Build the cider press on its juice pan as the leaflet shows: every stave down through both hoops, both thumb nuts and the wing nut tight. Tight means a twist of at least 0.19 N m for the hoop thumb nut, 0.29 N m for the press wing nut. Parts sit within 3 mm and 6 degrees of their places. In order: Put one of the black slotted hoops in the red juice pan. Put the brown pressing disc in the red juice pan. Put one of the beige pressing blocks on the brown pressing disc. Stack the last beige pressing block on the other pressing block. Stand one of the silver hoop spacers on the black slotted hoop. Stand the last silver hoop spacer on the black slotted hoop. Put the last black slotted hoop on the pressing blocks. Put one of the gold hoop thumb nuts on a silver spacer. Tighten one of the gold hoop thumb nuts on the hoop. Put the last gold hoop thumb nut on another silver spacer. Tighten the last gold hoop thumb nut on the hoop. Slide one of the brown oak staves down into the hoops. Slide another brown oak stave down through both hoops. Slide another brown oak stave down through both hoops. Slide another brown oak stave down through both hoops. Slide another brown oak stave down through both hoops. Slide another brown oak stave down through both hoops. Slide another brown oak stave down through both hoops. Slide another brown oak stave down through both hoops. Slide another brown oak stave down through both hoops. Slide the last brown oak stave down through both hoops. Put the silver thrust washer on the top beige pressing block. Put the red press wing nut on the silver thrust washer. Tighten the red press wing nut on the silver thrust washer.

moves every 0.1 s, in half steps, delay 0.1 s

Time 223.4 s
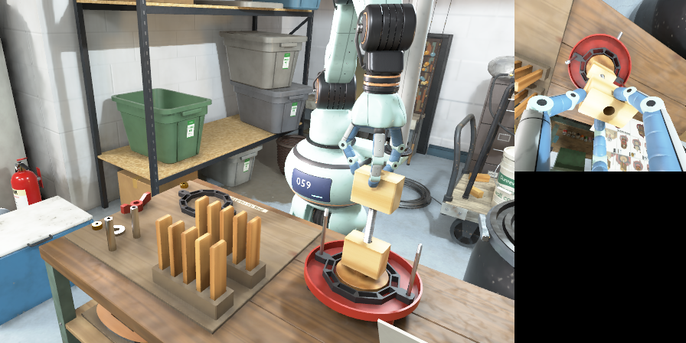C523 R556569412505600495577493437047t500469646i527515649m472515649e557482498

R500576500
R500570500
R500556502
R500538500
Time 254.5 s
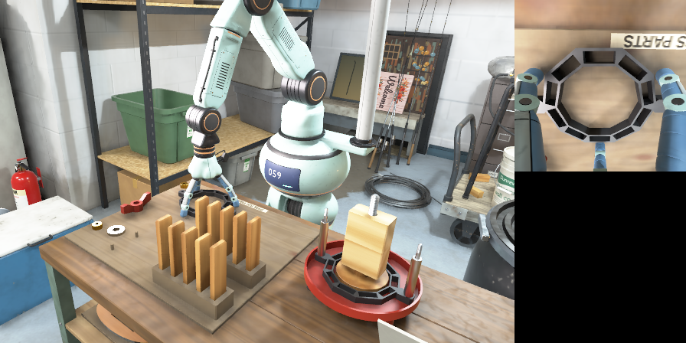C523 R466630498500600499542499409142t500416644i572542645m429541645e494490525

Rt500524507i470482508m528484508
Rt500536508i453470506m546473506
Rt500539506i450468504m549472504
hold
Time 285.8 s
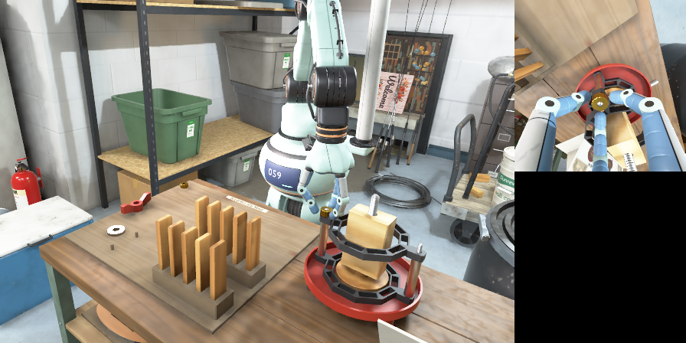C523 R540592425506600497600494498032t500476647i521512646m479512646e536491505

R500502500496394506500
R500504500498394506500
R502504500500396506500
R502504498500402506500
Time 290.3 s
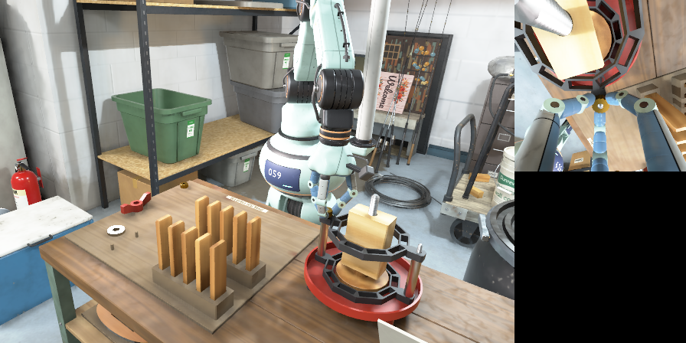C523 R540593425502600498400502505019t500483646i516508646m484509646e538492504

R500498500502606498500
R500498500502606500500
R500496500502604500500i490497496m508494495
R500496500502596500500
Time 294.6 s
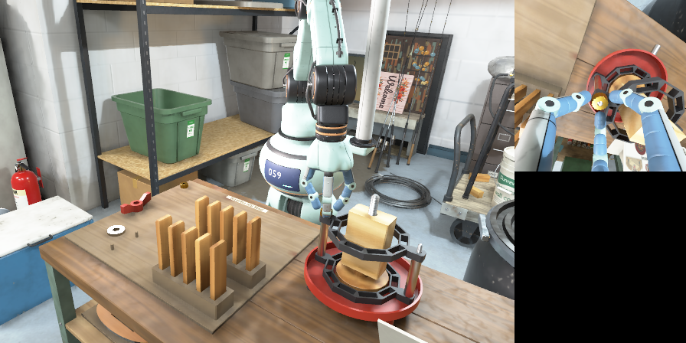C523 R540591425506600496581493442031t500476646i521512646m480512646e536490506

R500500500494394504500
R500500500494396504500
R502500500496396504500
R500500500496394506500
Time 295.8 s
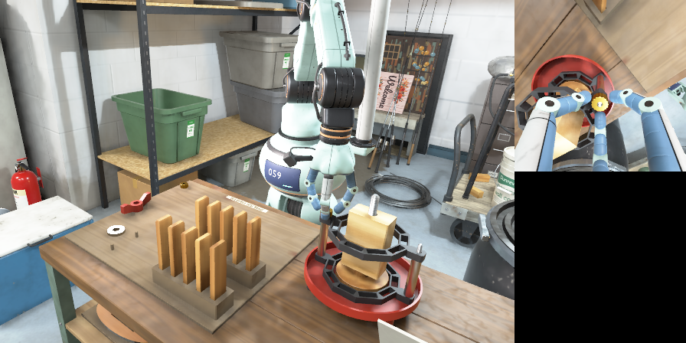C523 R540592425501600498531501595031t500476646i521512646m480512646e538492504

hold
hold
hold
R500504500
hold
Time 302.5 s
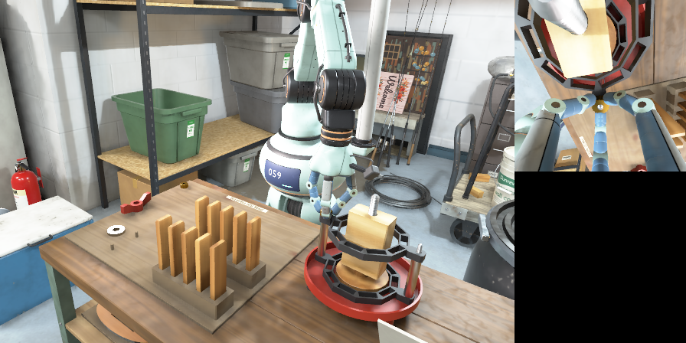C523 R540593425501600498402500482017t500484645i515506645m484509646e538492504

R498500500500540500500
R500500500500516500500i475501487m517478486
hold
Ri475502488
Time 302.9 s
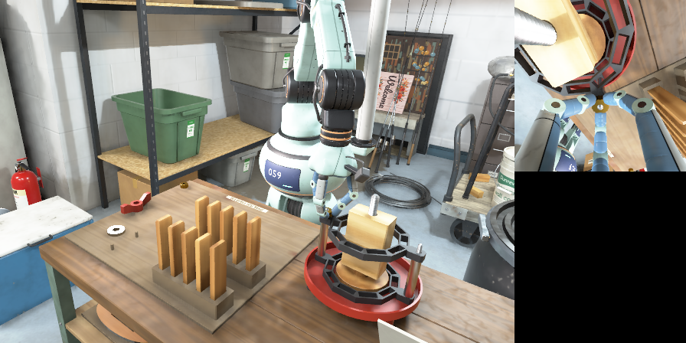C523 R540593425501600498400501508017t500484645i514505645m485510646e538492504

R500500500500506500500
R500500500500530500500
R500500500500552500500
R500498500500538500500i475504488m516477485
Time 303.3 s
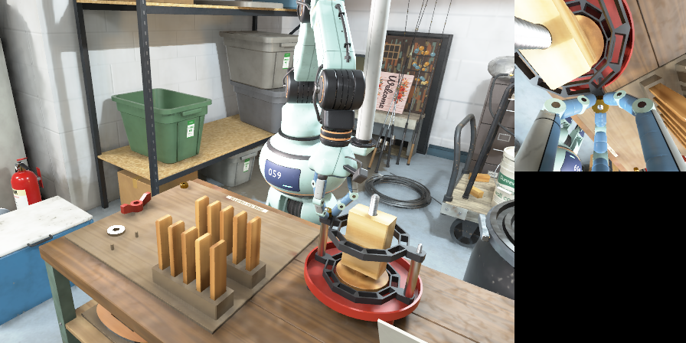C523 R540593425501600498403501523017t500485645i515505645m485510646e538492504

R500500500500514500500
hold
Rm516474485
R500500502500508500500
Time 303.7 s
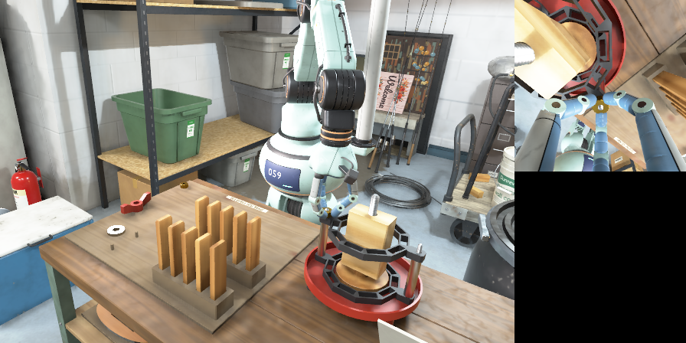C523 R540593425501600498406501533017t500485645i515505645m485511646e538492504

R500498502500532500500
R500498502500552500500
R500500502500540498500
hold
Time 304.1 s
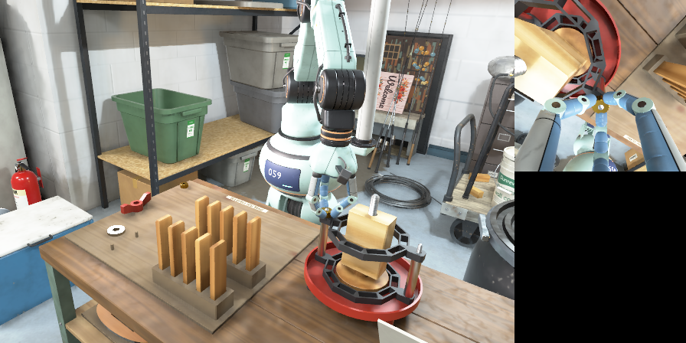C523 R540593425501600498414501551017t500485645i515505645m485511646e538492504

R500498500500506500500
hold
hold
hold
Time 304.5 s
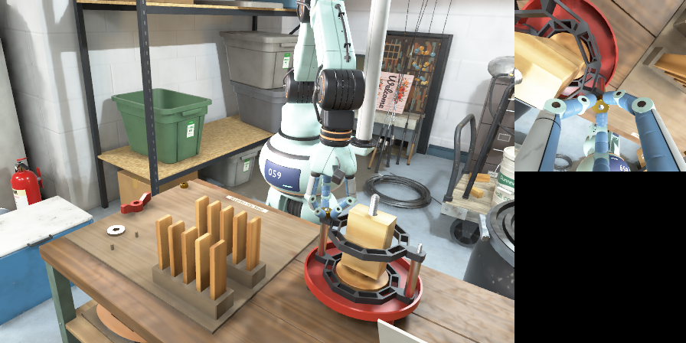C523 R540593425501600499417502556017t500485645i515504645m485512646e538492504

R500500502
R500498502500496500500t500508496i487502495m510487493
R500496502500486500500t500501500i499500500m501500500
R500496502500484500500t500498500i502501500m498501500
Rt500496500i503503500m496501500
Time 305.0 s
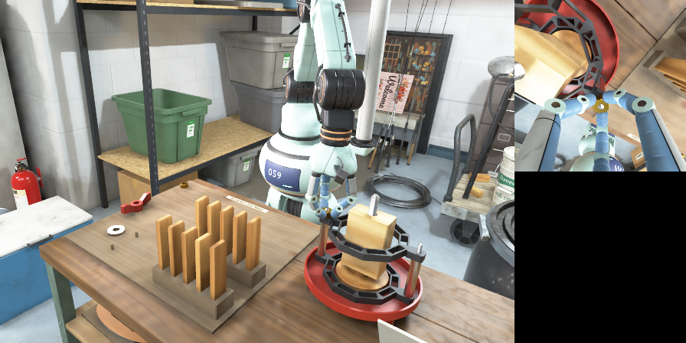C523 R540593425501600499413502549021t500483646i517504646m485513647e538492504

Rt500496500m496501500
Rt500497500i502502500
Ri502502500
R500488500t500498500i501503500m499499500
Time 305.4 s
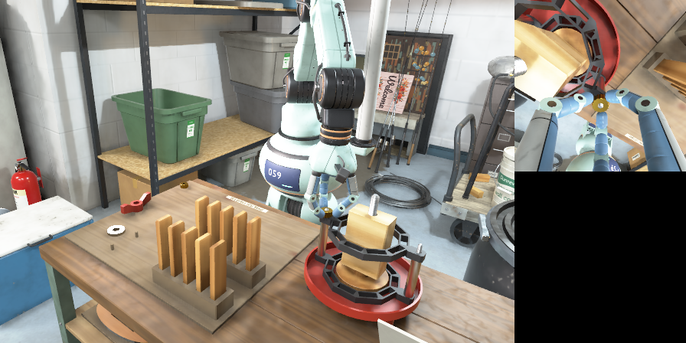C523 R540592425501600499413502549027t500480646i520506646m481514647e538492504

R500470500t500498501i501504501
R494454506500498500500t500498501m499499500
R483444519500496500500t500498501i501503501m499499500
R466454538500494500500
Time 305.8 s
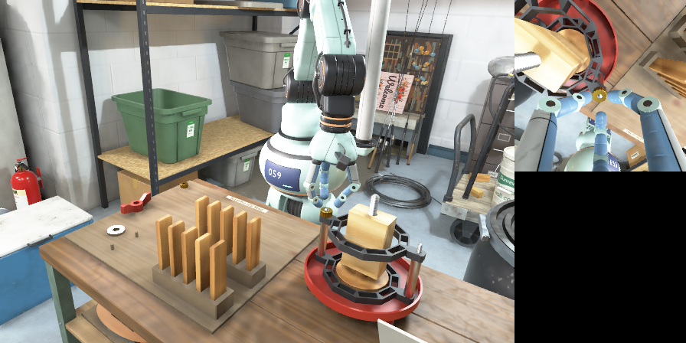C523 R539583427501600498412502547031t500477647i521511646m480513647e537488508

R447474559500492500500t500499500
R432496573500488500500
R424512578500488500500
R426524578502488500500
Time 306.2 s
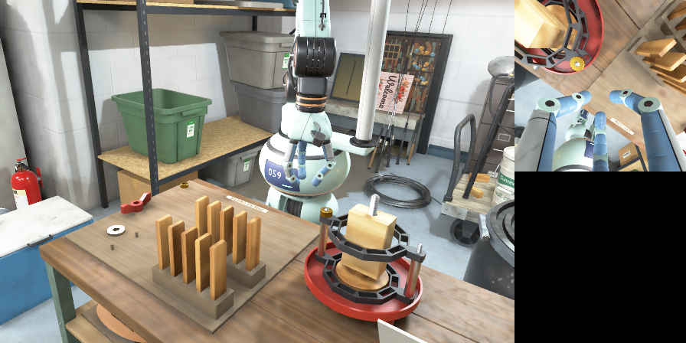C523 R524581441501600498409502540032t500476647i521512647m480512647e531479520

R432528573502488502500
R445524555502490502500
R460518538
R477512523500498500500
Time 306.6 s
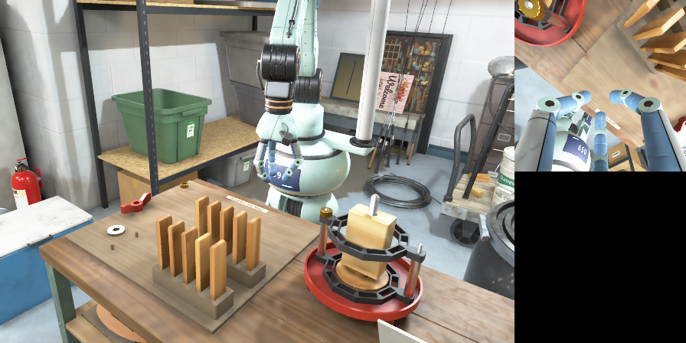C523 R513586453501600498406502534032t500476647i521512647m480512647e528476525

R492504510500498500500
hold
hold
hold
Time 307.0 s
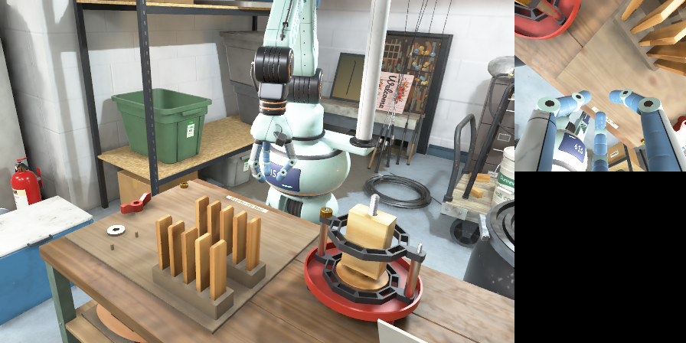C523 R511587455501600498406502533032t500476647i521512647m480512647e526476526

B500502500
B500507500
B500514500
B500521500
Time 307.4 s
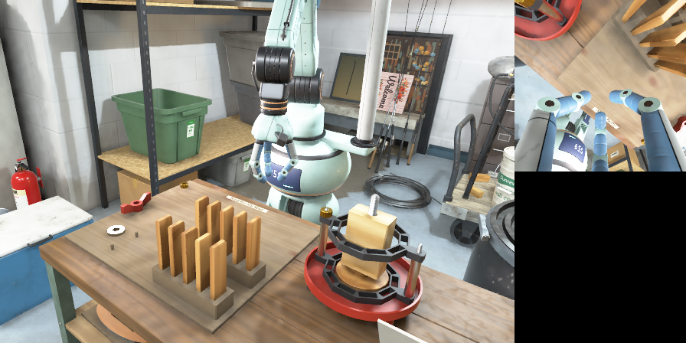C523 R513587454501600498406502533032t500476647i521512647m480512647e529476524

B500527500
B500530500
B500532500
B500532500
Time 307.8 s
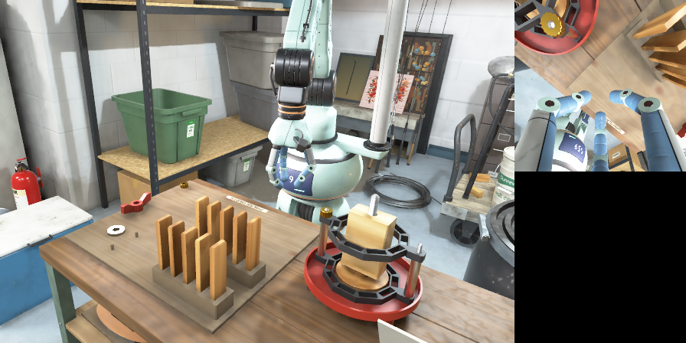C523 R522587447501600499406501533032t500476647i521512647m480512647e536476518

B499530500
B499526500
B500521500
B500515500
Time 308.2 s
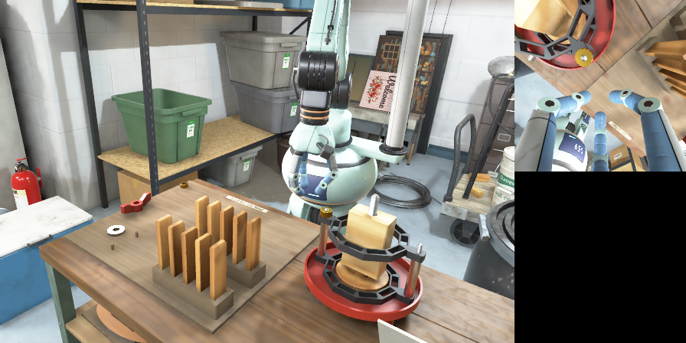C523 R533587439501600499406501533032t500476647i521512647m480512647e548476509

B500507500
hold
hold
hold
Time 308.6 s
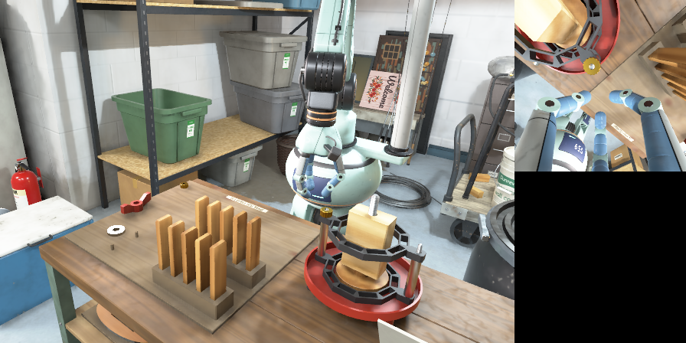C523 R534587438501600499406501533032t500476647i521512647m480512647e550476508

hold
hold
hold
hold
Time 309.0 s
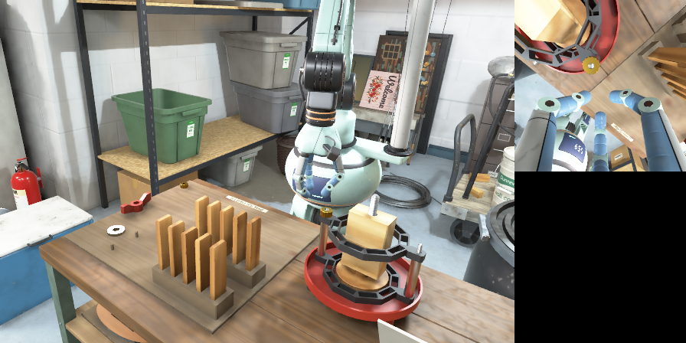C523 R534587438501600499406501533032t500476647i521512647m480512647e550476508

R483500517500498500500
R464498536500496500500
R443496559500492500500
R428498577500490500500
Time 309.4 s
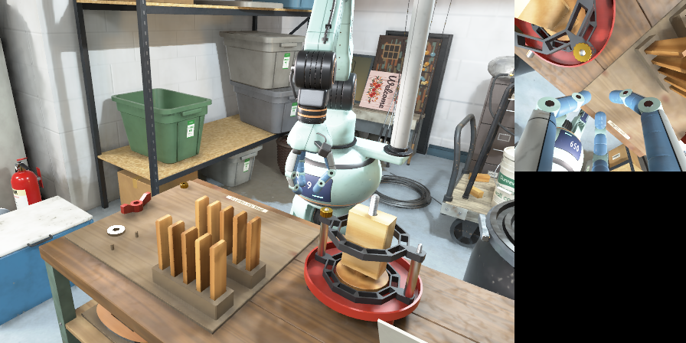C523 R527587445501600498405502530032t500476647i521512647m480512647e548474513

R416500588500490500500
R414502590502488500500
R414506590502486502500
R416510588502488502500
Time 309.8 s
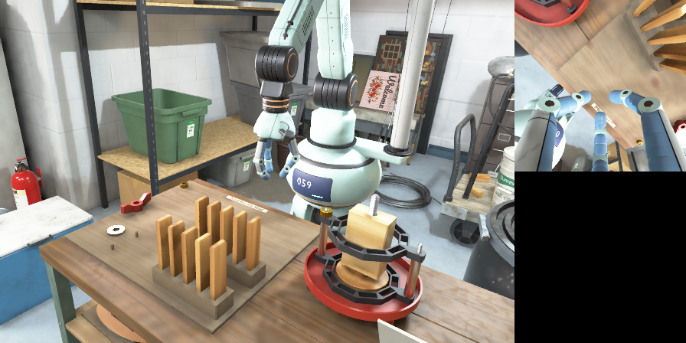C523 R507588464501600498402502521032t500476647i521512647m480512647e543471522

R416514590502488500500
R414520590502486502500
R414526588502486502500
R416530588502486502500
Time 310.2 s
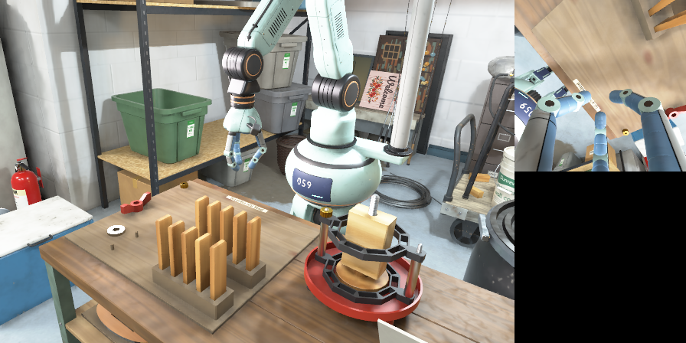C523 R491591481501600499401501512032t500476647i521512647m480512647e538471527

R416536586502486502500
R418540586502486502500
R418544584502486502500
R418550584502484502500
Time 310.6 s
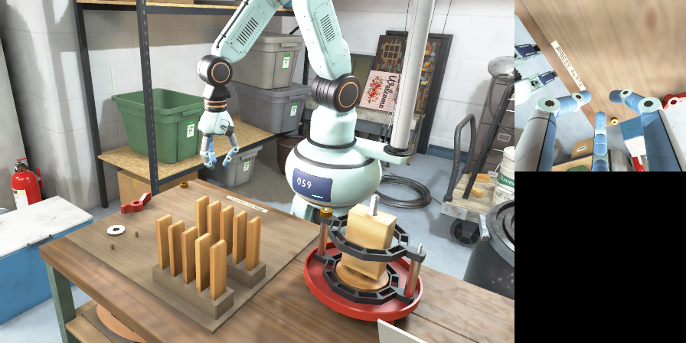C523 R472599500501600499400501502032t500476647i521512647m480512647e527474529

R420556580500484502500
R422560580500486502500
R428560575502486502500
R435556567502486502500
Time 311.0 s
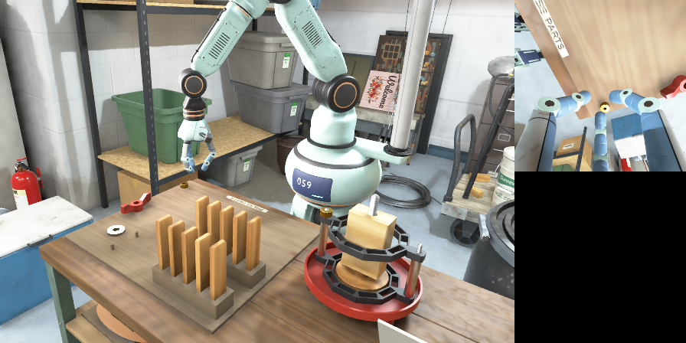C523 R453613519501600499401501489032t500476647i521512647m480512647e507484534

R452544548502490502500
R468532531502494502500
R485516515
R496504506500498500500
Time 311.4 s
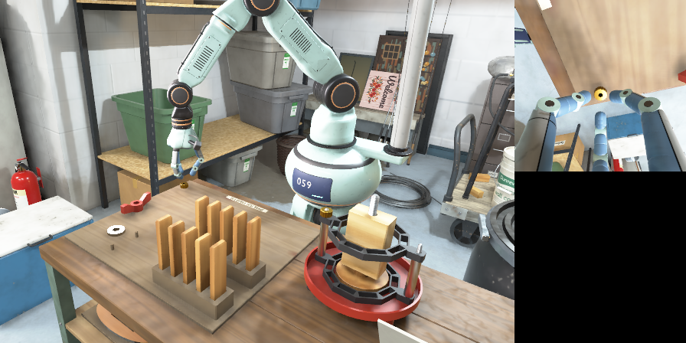C523 R445619527500600500401500484032t500476647i521512647m480512647e500490537

R500500500
hold
hold
hold
R500524500t500498500i501501500m498501500
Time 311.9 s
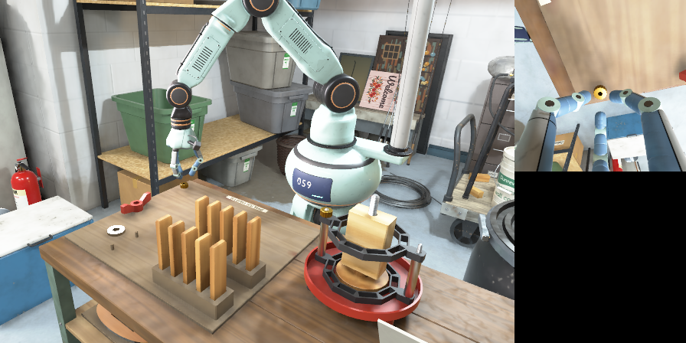C523 R445619527500600500401500483032t500476647i521512647m480512647e499491537

R498546502
R496550502500500502500t500499500
R498542502
R502524500
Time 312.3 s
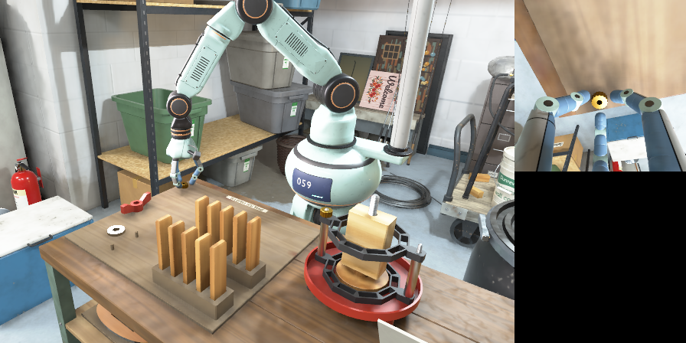C523 R444628527500600500401500483035t500474647i522512647m478513647e495495536

R502510500
hold
Rm500499501
Rt500505500i496497500m504497500
R500506500t500511500i491494500m509494500
R500504500t500512500i490494500m510494500
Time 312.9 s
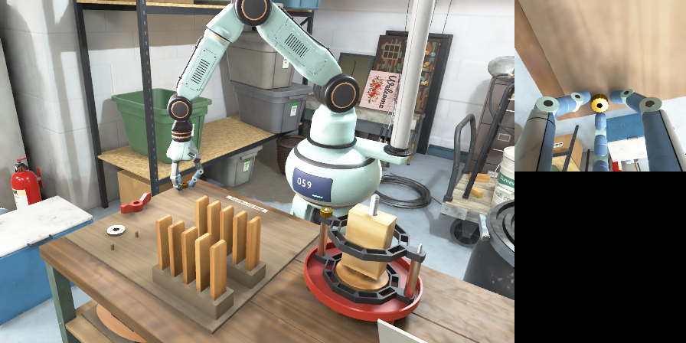C523 R444629527499600500401499483034t500475647i521512646m478513646e494496536

Rt500502499i497498499m503498499
R500504500t500506496i491495495m508495495
Rt500512493i484491490m515491490
Rt500514493i483490490m516491490
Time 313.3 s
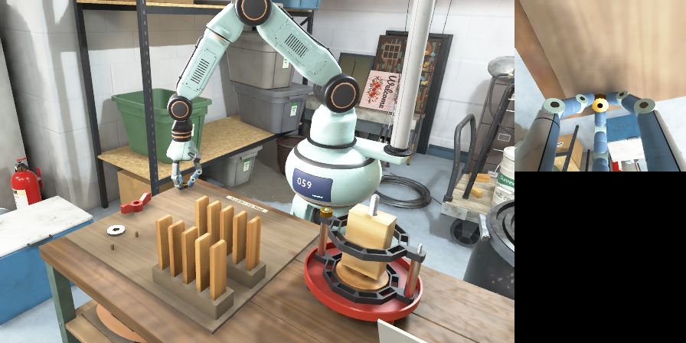C523 R444629527500600500401500483020t500482646i516509646m484509646e494496536

hold
Rm514491492
R498498498i485490491
R500480496
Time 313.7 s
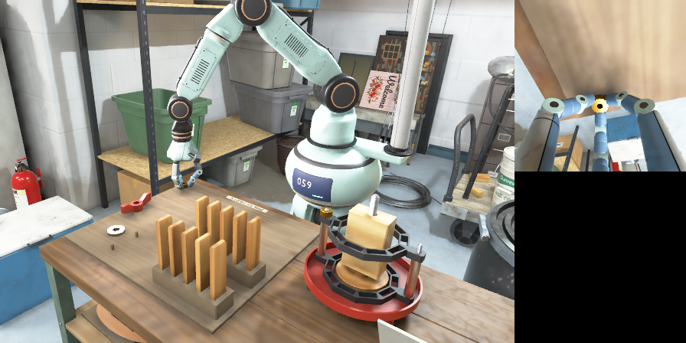C523 R445629527500600500401500483018t500483645i514509645m486509645e494496536

R506456494500496500500
R519440483500484500500
R534434466500472500500
R555442443500456500500
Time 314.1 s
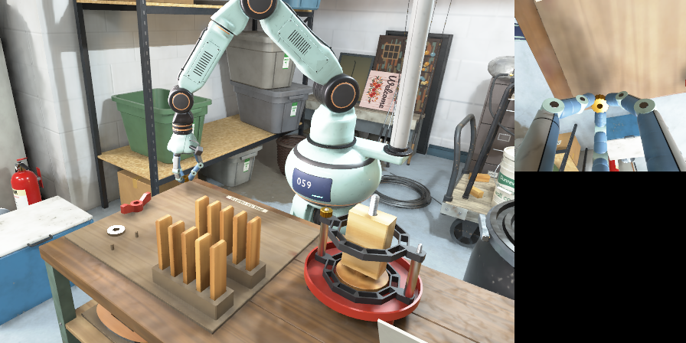C523 R446621525499600500402499478018t500483645i515509645m486509645e500491536

R572454425500440500500
R580460418500434498500
R584462414500432498500
R584462414500432498500
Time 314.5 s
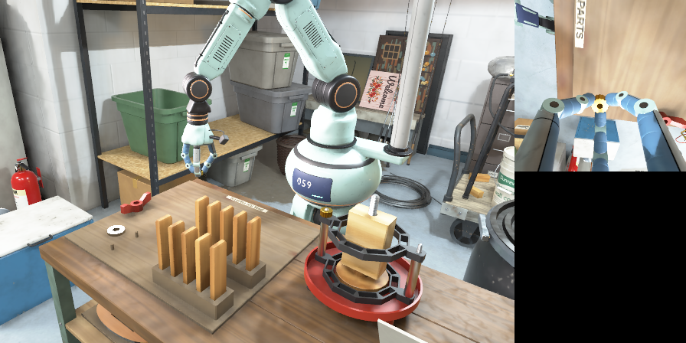C523 R464609508499600500424499435018t500483645i515509645m486509645e517479529

R584462414500432498500
R584462412500430498500i485489491
R584462414498430498500
R584462414498430498500
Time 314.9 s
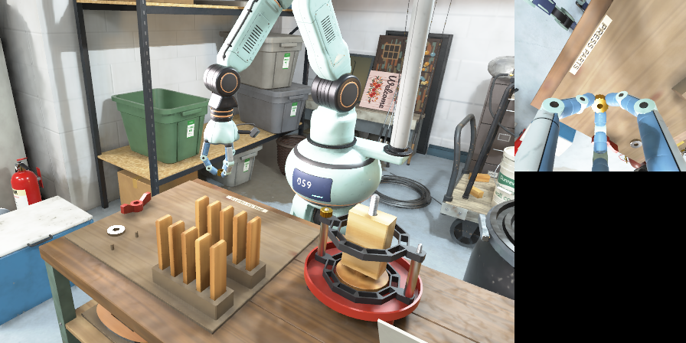C523 R483601489499600500467500406018t500483645i515508645m486509645e531474525

R582462416498432498500
R582460414500432498500
R580460414500432498500
R580458412498432498500
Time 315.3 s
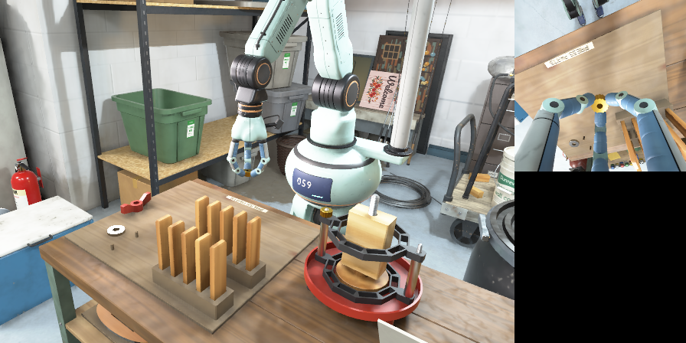C523 R499593474499600500511500401018t500483645i515508645m486509645e539471523

R582458412498432498500
R582458412500432498500
R582458414500432498500
R582456412498432496500
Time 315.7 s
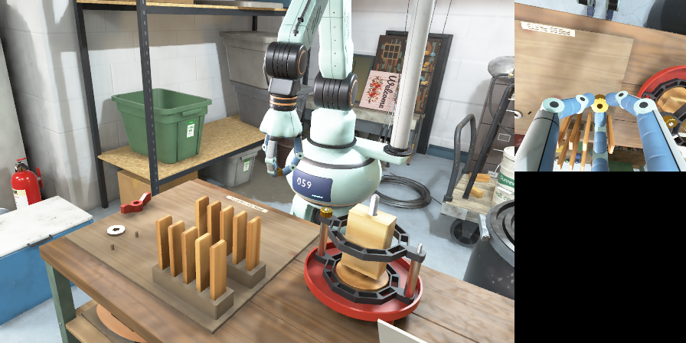C523 R517584455499600500559501419018t500483645i515508645m486509645e547471520

R580456414498434496500
R580456414500434498500i485488491m513491493
R580456414500434500500
R582462414498434498500
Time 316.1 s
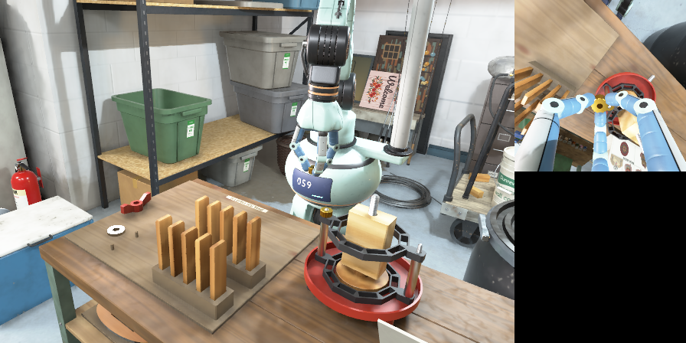C523 R538573434500600500594501465018t500483646i515508645m486509645e554474510

R582472414498436498500
R582488412500442498500
R585506408500448498500
R582530412498458498500
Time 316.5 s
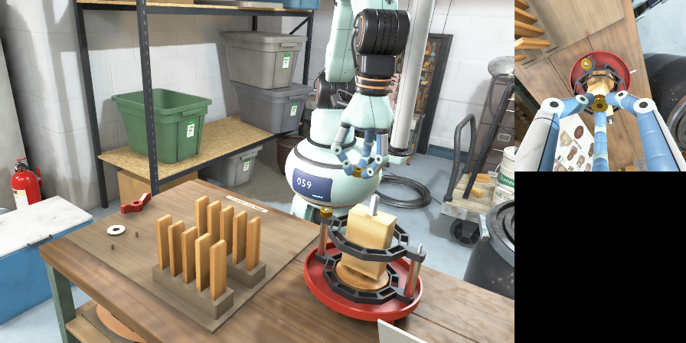C523 R555567418500600500600500506018t500482646i515508645m486509645e558480500

R578550418498466500500
R565562431498478500500
R551564444498488498500
R534552462i485489490m512490493
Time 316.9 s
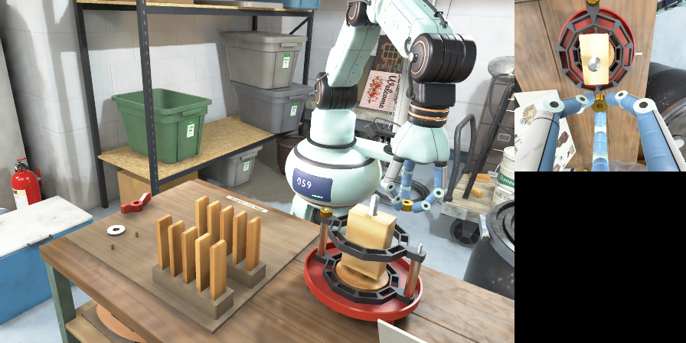C523 R574579399500600501594500534018t500482646i515508645m486509645e567498481

R521538475498500500500
R509522488
hold
hold
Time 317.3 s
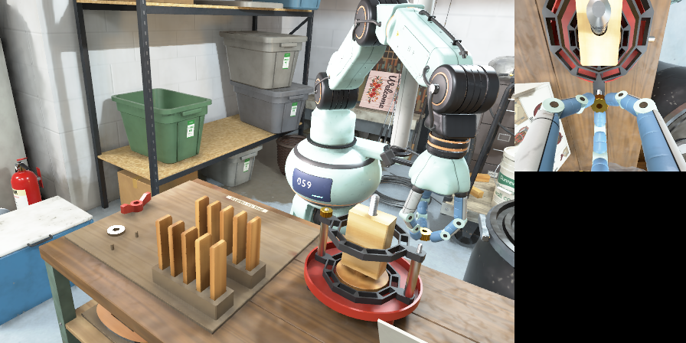C523 R578586394500600501594500535018t500482646i515508645m485508645e569503478

hold
R500500500
hold
R500508500
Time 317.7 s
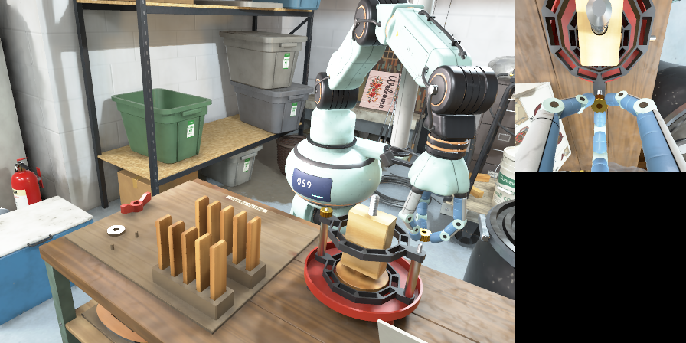C523 R578586394500600500594500535018t500482646i515508645m485508645e569502478

R498522498
R498530498500500498500
R500532500
R500524500
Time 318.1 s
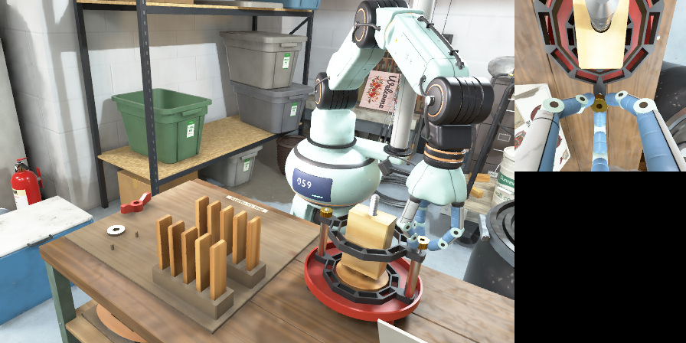C523 R578590394501600500594499535018t500482646i514508644m485508645e568504477

R500518498i487488492
hold
hold
R500504498502542502500t500512494m511491494
